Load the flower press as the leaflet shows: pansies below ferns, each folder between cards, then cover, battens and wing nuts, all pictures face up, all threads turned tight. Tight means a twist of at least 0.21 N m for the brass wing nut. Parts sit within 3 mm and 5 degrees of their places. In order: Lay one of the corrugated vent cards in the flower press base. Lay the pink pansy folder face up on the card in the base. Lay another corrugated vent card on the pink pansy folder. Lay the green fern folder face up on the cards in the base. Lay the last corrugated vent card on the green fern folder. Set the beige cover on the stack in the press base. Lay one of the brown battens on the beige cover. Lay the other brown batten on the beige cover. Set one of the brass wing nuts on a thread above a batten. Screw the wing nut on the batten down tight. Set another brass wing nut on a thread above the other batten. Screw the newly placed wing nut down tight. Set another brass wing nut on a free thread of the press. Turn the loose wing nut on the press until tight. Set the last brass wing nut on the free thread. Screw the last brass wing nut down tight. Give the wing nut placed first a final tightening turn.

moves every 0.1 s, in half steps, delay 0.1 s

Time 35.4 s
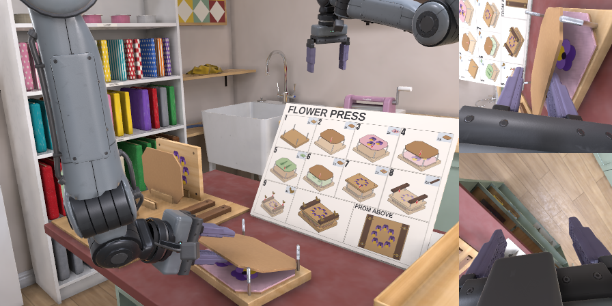C515 R573523574499599516597497525094e616494489 L496587421573538557470593478036e454478374

L495512497
L491520493
L491522491
L493520493
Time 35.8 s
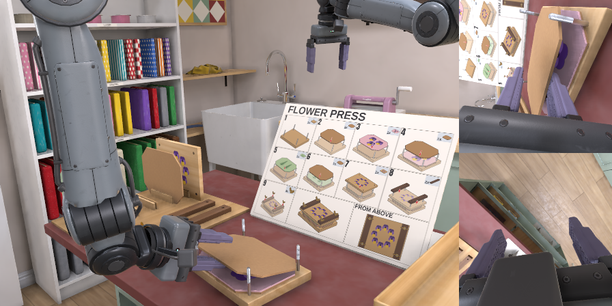C515 R573523574499599516597497525094e616494489 L495590420573537557470593478036e456481374

L495512497
hold
hold
hold
L484502486
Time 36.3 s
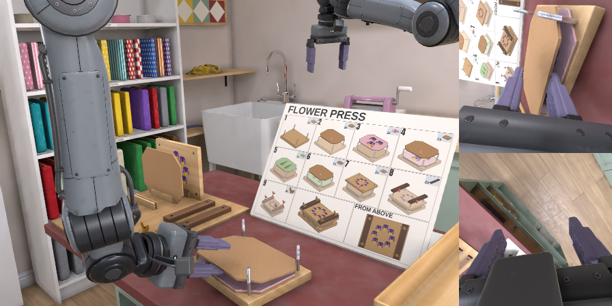C515 R573523574499599516597497525094e616494489 L494592419573537557470593478036e457483374

L462498479498500502500
L445482496494498511500
L433466526489496522500
L424462548486494528500
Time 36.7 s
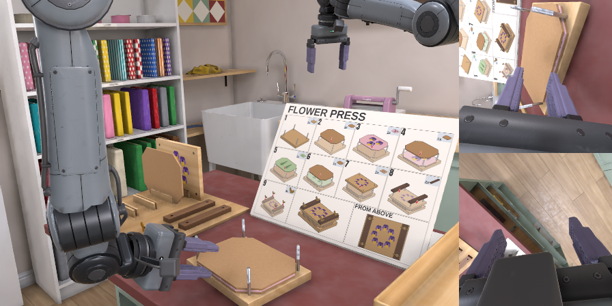C515 R573524574499599516597497525094e616494489 L487590417571541557467591475036e455480373

L420464557484492531500
L416464561482492529500
L417464563482492529500
L417462563482490529500
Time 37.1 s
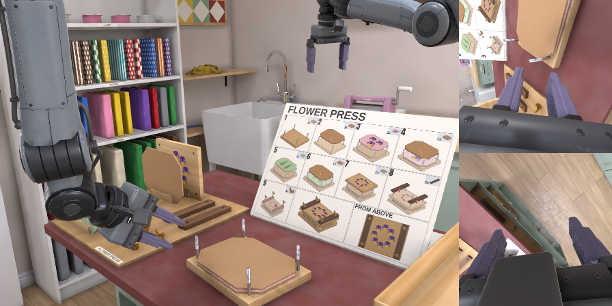C515 R573523574499599516597497525094e616494489 L469582429557562554450578463036e446461377

L418462561482490529500
L416460561480490529500
L418460563480490529500
L418462563480492529500
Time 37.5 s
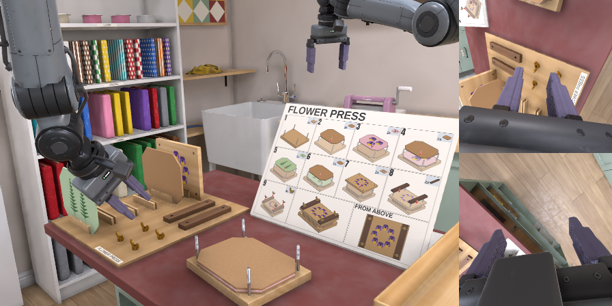C515 R573523574499599516597497525094e616494489 L451574442537580547437559449036e442448380

L421462565480492527500
L419464569482492527500
L421468569482492527500
L422470571480494527500e499546547
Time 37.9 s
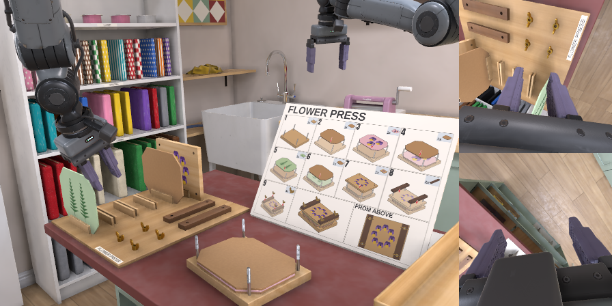C515 R573523574499599516597497525094e616494489 L430565459513593535431533436036e442449384

L422474572480494527500
L428484574482496525500
L441498564483496523500
L459510547487498518500
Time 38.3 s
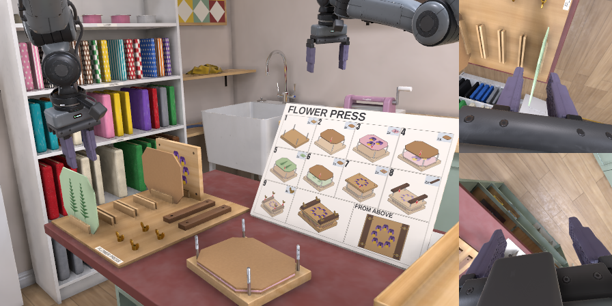C515 R573523574499599516597497525094e616494489 L415560472495597523429513431036e442457395

L474518530490500512500
L488516514493500507500
L497506505
hold
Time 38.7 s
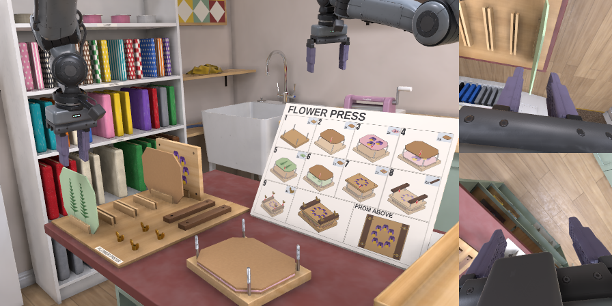C515 R573523574499599516597497525094e616494489 L409562480486598515429500430036e444464406

hold
L498518502
L495534505
L497540505
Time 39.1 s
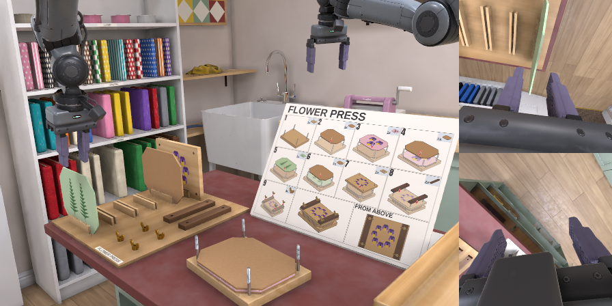C515 R573523574499599516597497525094e616494489 L408563480485598515429500430036e445465407

L495536507
L495530505
L497522505
L498512502
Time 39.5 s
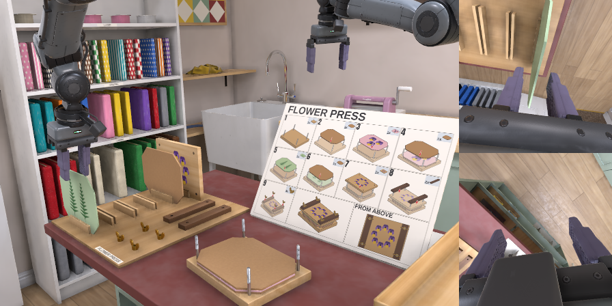C515 R573523574499599516597497525094e616494489 L407571481485598515429500430036e447470412

L500504500
hold
L498500498502500500464
L500500500
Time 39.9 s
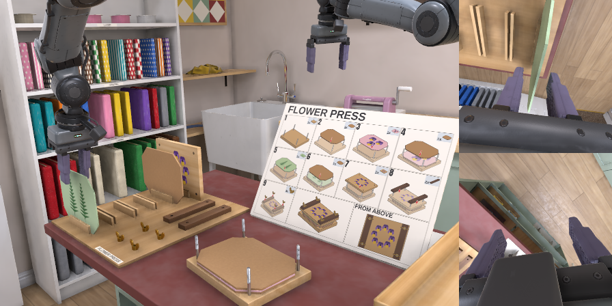C515 R573523574499599516597497525094e616494489 L407573481485598515429500430036e448471412

hold
hold
hold
hold
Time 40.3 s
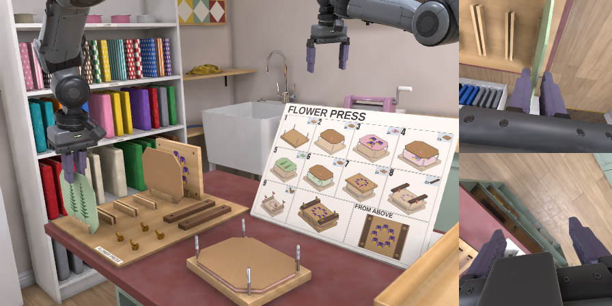C515 R573523574499599516597497525094e616494489 L407573481485598516429501430010e448471412

hold
hold
L500474500
L500448500
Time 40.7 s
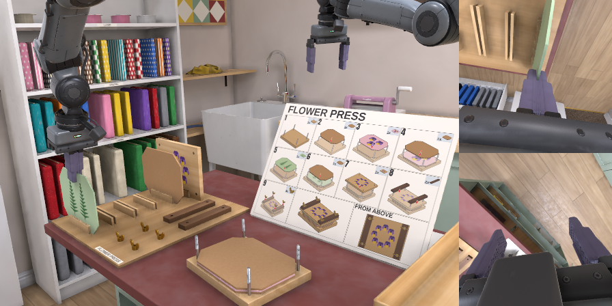C515 R573523574499599516597497525094e616494489 L407573481485598515429500430002e448471412

L498436500
L502440498504506501500
L513458490513520506500
L527480480520534511500
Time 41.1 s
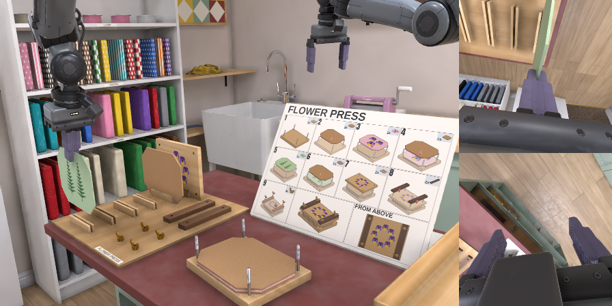C515 R573523574499599516597497525094e616494489 L408559481484597519426501432002e444464406

L544494469524546513500
L555498463526554514500
L560500458526558514500
L562504456526558514500
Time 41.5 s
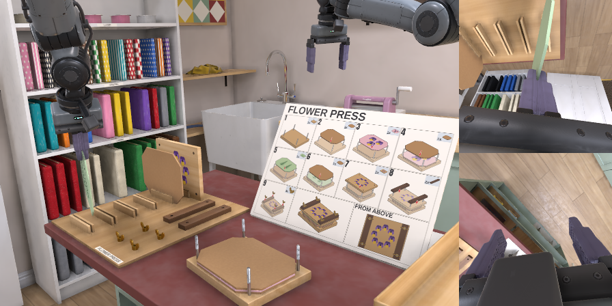C515 R573523574499599516597497525094e616494489 L417558474485590541407501463002e442452388

L558504457526558514500
L558504457525558516500
L556504457525558518500
L556506457525558518500
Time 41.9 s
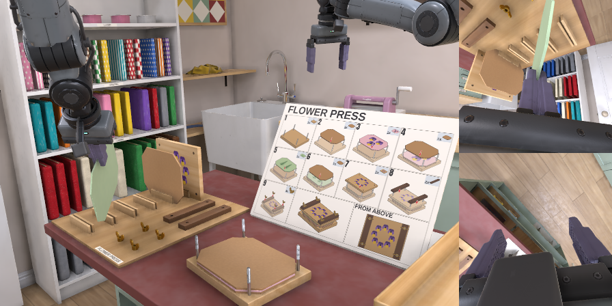C515 R573523574499599516597497525094e616493489 L431558465498579561400493506002e442441380

L558506457525556520500
L556504457525554520500
L556504457525554520500
L556506457526554522500
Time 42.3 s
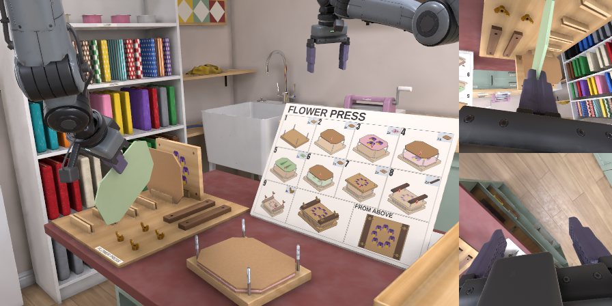C515 R573523574499599516597497525094e616494489 L443559455515568572414473544002e442441379

L558506455528554522500
L558506455529552520500
L558506455529552520500
L560506455532552522500
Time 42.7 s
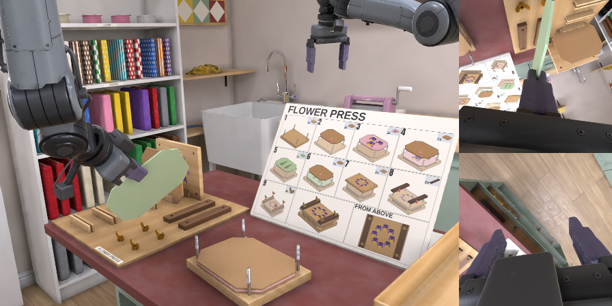C515 R573523574499599516597497525094e616494489 L456560445536556575444449565002e443445378

L558508453534552521500
L560510453533550519500
L562512452533550519500
L562514452535550519500
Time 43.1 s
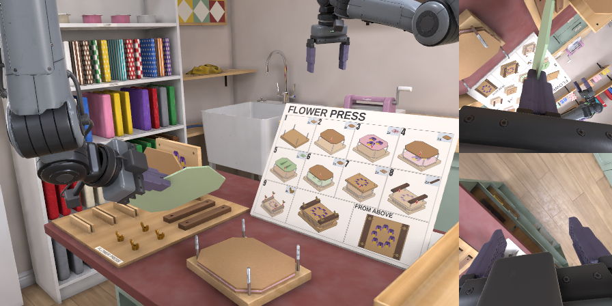C515 R573523574499599516597497525094e616494489 L470562435556545569480426564002e444452377

L562518452535550517500
L562520454535548517500
L558524459531544516500e503526518
L551530464526540512500
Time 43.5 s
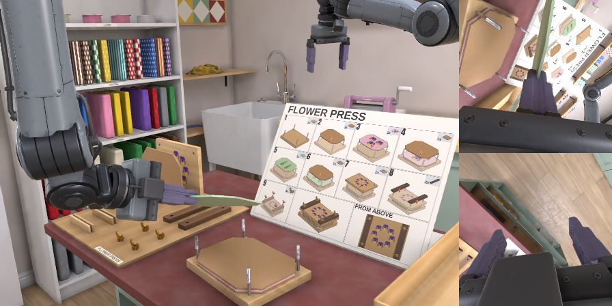C515 R573523574499599516597497525094e616494489 L483566424574537556512411543002e445459377

L543534475520534511500
L536536482516528510500
L525534492511520508500
L516528500507514505500
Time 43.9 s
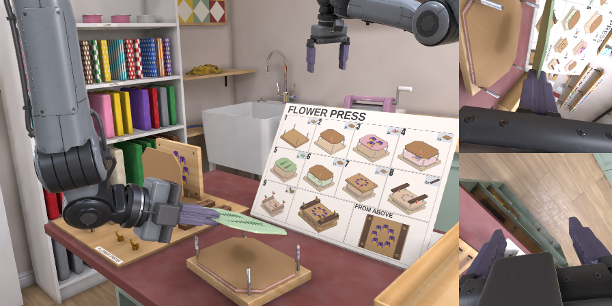C515 R573523574499599516597497525094e616493489 L492574419583536542527407525002e446465382

L506516501
hold
hold
hold
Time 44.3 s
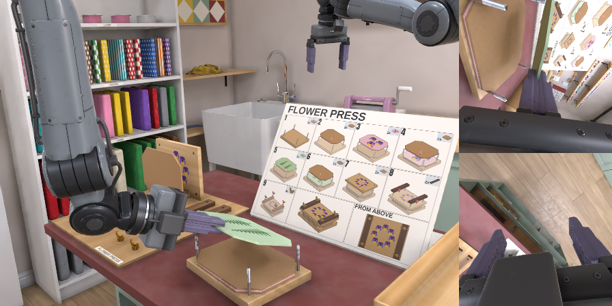C515 R573523574499599516597497525094e616493489 L494577419585536539529407522002e447468384

hold
L500500500
L504508501
L511522506498500500500
L515530508
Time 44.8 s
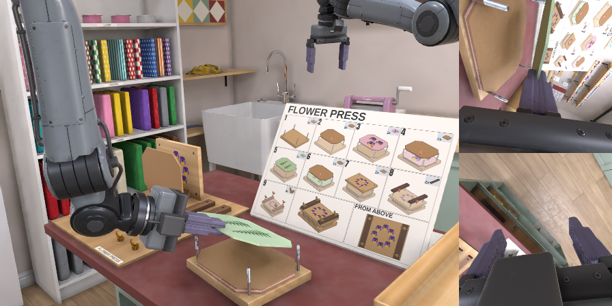C515 R573523574499599516597497525094e616493489 L494578419584536539530407523002e447469384

L511530506
L504528501
L502524500
L502518500500502500534
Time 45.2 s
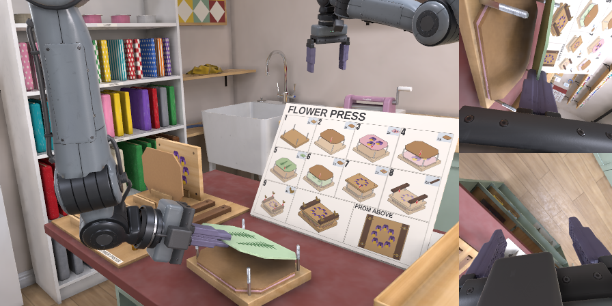C515 R573523574499599516597497525094e616493489 L496585420585537539529407523002e450475386

hold
hold
hold
hold
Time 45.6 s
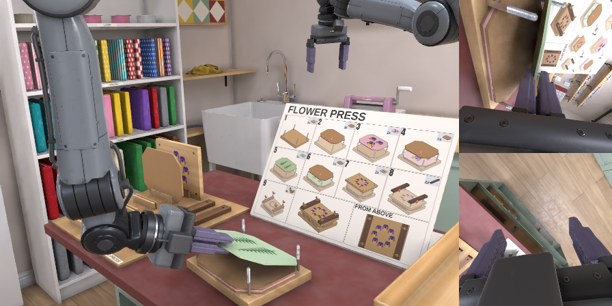C515 R573523574499599516597497525094e616493489 L497586420585537538530407523023e451477386

hold
hold
hold
L496506499
L491516493
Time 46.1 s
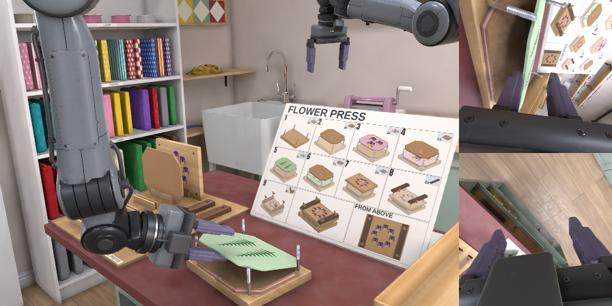C515 R573523574499599516597497525094e616493489 L496586420585537538530407523036e451477386

L489520492
L491520491
L493514493
L497506496
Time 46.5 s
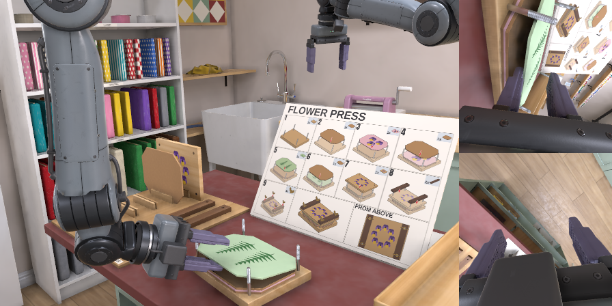C515 R573523574499599516597497525094e616493489 L494591419585537538530407523036e453481386

hold
hold
L482500487
L466498479498496500500
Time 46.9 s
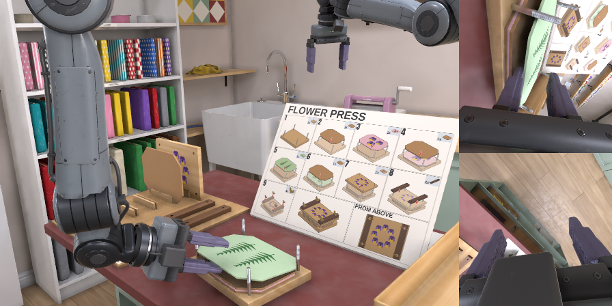C515 R573523574499599516597497525094e616493489 L494591418585536538530407523036e454482386

L465480493490486498500
L471460521481474497500
L469450549471464494500
L466448568464456491500
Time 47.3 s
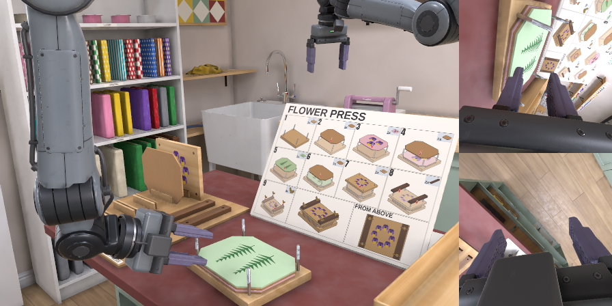C515 R573523574499599516597497525094e616493489 L486585419579540546524410537036e452477382

L466452582462450490500
L468460584462448488500
L468466582461448486500
L468470582463448483500
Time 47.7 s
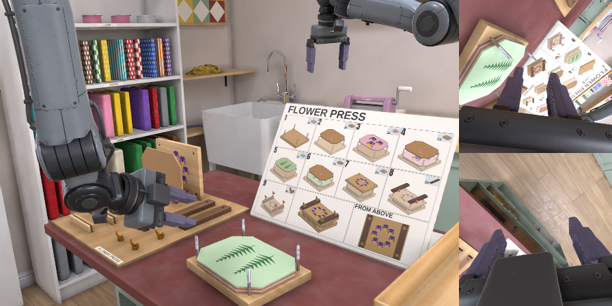C515 R573523574499599516597497525094e616493489 L479575437563549560497425566036e446464379

L470474579465448483500
L473478577467448481500
L471480577467446481500
L473482577467446481500
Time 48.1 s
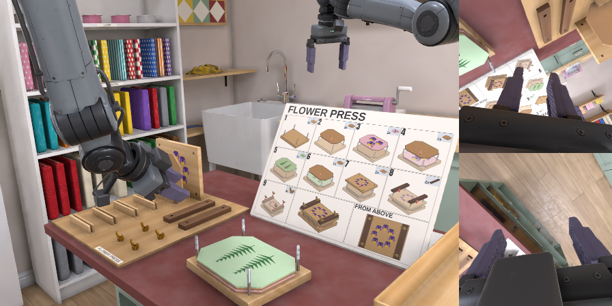C515 R573523574499599516597497525094e616493489 L472570454545559567459447574036e444457379

L473482575469446480500
L473484575471446482500
L475486573471444482500
L477486572473444480500
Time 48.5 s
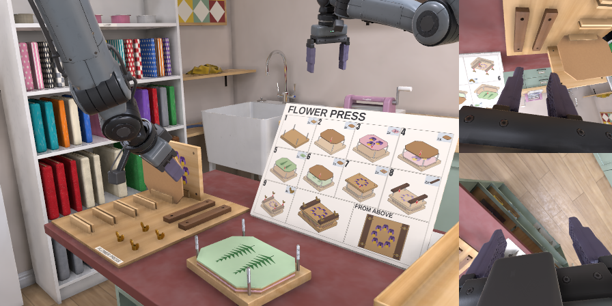C515 R573523574499599516597497525094e616493489 L466566471526570567424472559036e443455381

L477486572475444480500
L479488574475442482500
L479490574473442484500e505538544
L479488574475442484500e506542556
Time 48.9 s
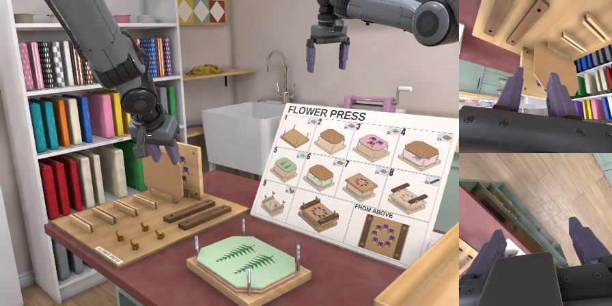C515 R573523574499599516597497525094e616493489 L461564487509580559403494523036e444460386

L477488574476442485500
L481492572476440485500
L483492573476440487500
L482492571474442490500
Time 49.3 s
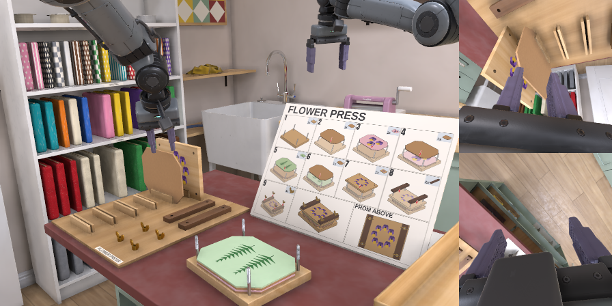C515 R573523574499599516597497525094e616494489 L456561504495589545403505478036e446470401

L486496567476446491500
L489500558479452493500
L492506544479460495500
L493508533483470496500
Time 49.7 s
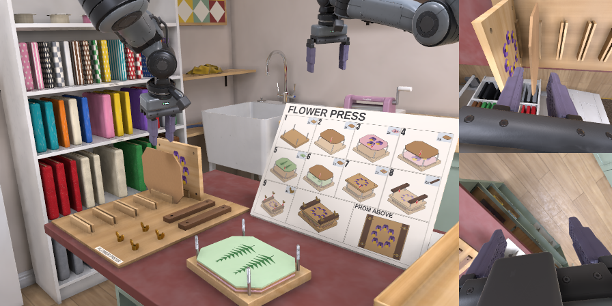C515 R573523574499599516597497525094e616494489 L453561518487596525419504442036e455479425

L495512521488478500500
L497514509492486499500
L501510504496492501500
hold
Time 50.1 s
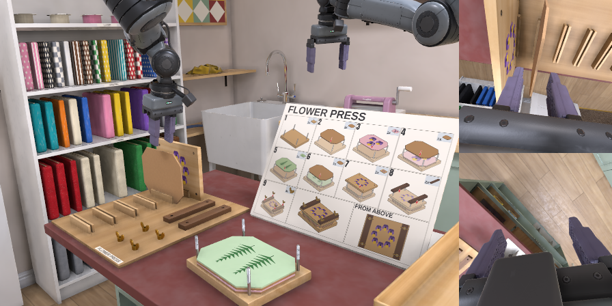C515 R573523574499599516597497525094e616494489 L452563522486598515429500430036e462480438

L500500500500500500500
hold
L498504500
L494522503
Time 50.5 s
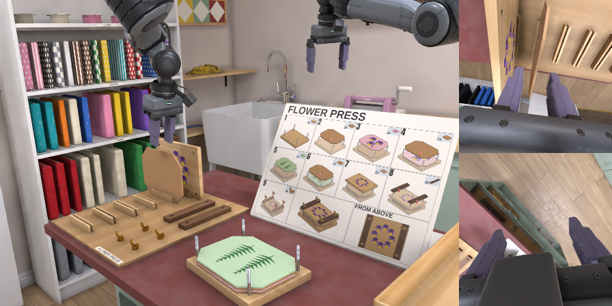C515 R573523574499599516597497525094e616494489 L452563522485598515429500430036e463480439

L489540506
L491544505
L495536505
L496520503
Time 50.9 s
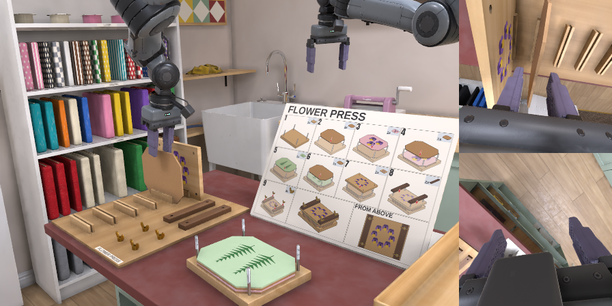C515 R573523574499599516597497525094e616494489 L450572523485598514429500430036e466482442

hold
hold
L500500500500500500464
hold
hold
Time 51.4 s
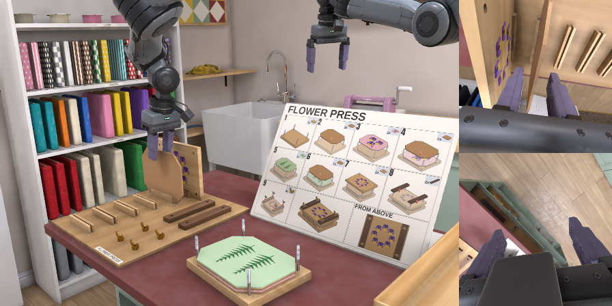C515 R573523574499599516597497525094e616494489 L450573523485598515429500430036e467482442

hold
hold
hold
hold
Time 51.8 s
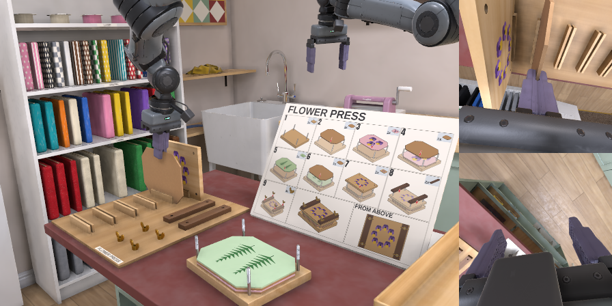C515 R573523574499599516597497525094e616494489 L450573523485598515429500430003e467482442

hold
L500472500
L500444500
L498434498504504499500e473478484
L497444492506510501500e467480469
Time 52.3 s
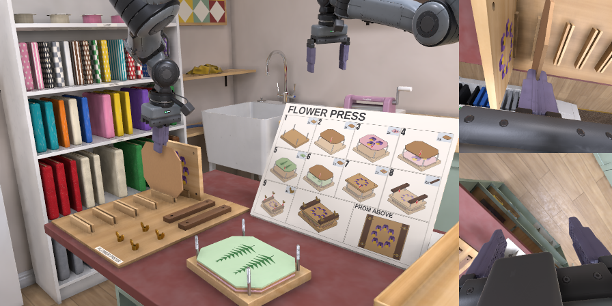C515 R573523574499599516597497525094e616494489 L450567523485598515429500430003e465480441

L498464474515524508500
L503484451526538510500
L507498428530550512500
L512500421531556516500
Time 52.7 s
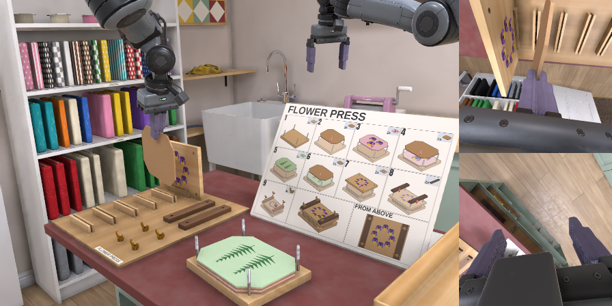C515 R573523574499599516597497525094e616494489 L450558518484594529418504443003e454478424

L522502420531560516500
L526502419529562516500
L526502421529560518500
L529500423529560520500
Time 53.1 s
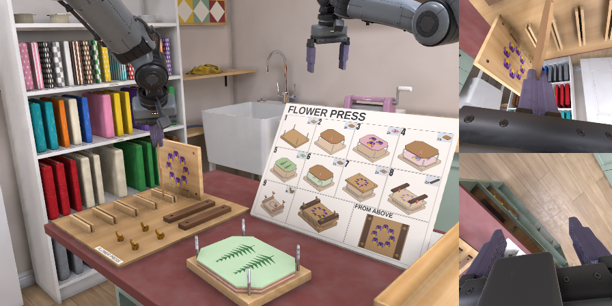C515 R573523574499599516597497525094e616494489 L454558500492584554401500485003e445467395

L533500422530560522500
L533500424528560524500
L533500426528558526500
L534500428530556526500
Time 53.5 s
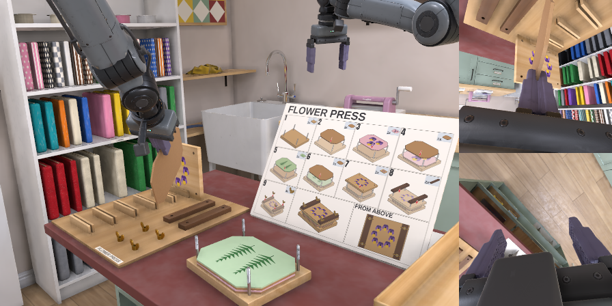C515 R573523574499599516597497525094e616494489 L461558483508571570406483528003e443454383

L538502428530556524500
L538504428530556526500
L537504426532554525500
L539504425532554525500
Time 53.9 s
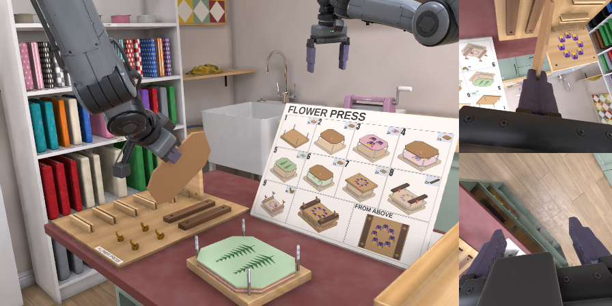C515 R573523574499599516597497525094e616494489 L469558467527558577431456557003e443450379

L539506423532554525500
L539506423534554525500
L541510421536554523500
L540514419536554523500
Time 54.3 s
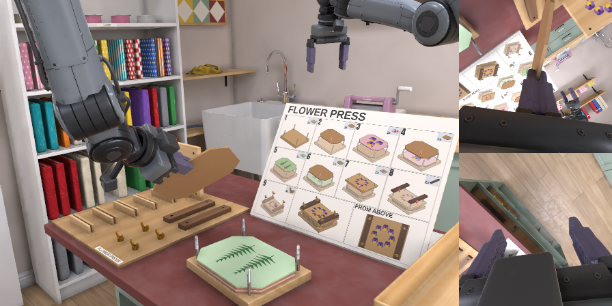C515 R573523574499599516597497525094e616494489 L479559448552545573473427563003e444453377

L538518419536552521500
L536522418533552519500
L533530422531550518500
L526534433527546516500
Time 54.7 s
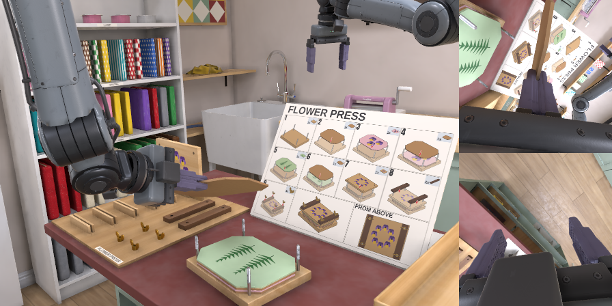C515 R573523574499599516597497525094e616494489 L487563432570537561505412548003e445457376

L522538448520540513500
L519540463516532510500
L515536480511524508500
L511530492507516505500
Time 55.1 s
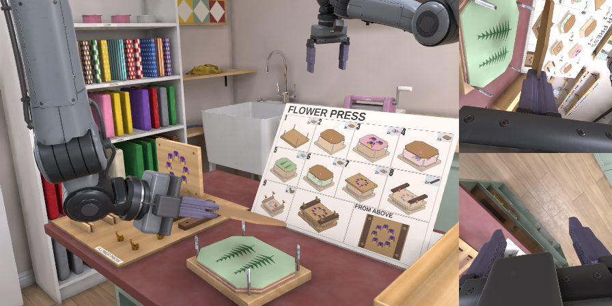C515 R573523574499599516597497525094e616494489 L492571420583535544525407528003e446463378

L504516499503508504500
L502506500
hold
hold
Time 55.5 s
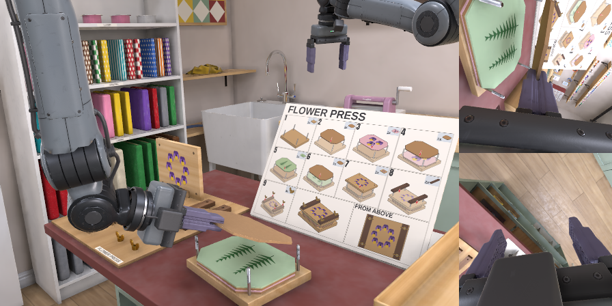C515 R573523574499599516597497525094e616494489 L494575418585537539530407523003e447466380

L507516505
L514530510
L514534510
L507530507500498500500
